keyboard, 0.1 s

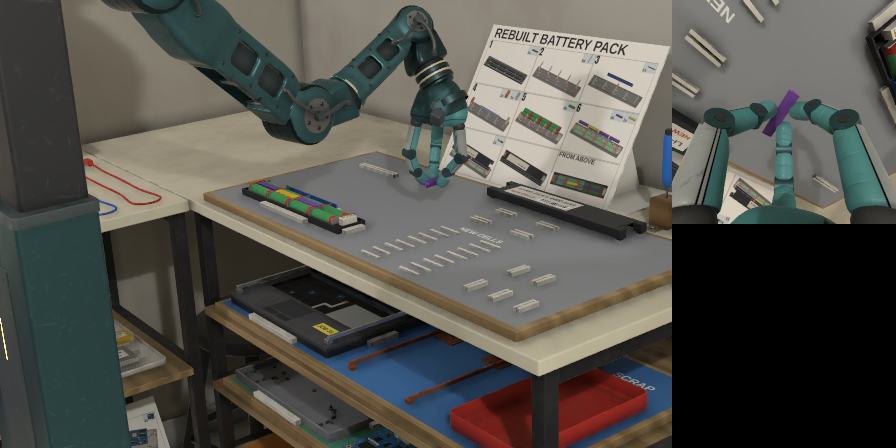R 128 516 1756, -13 99 0, -79 -10 60, 16, tips 0 -18 153, 13 7 152, -13 8 152. Base. Camera 594, -2 32 95, 100 6 0

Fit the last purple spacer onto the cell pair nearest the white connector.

> a19 s2 q8 x15
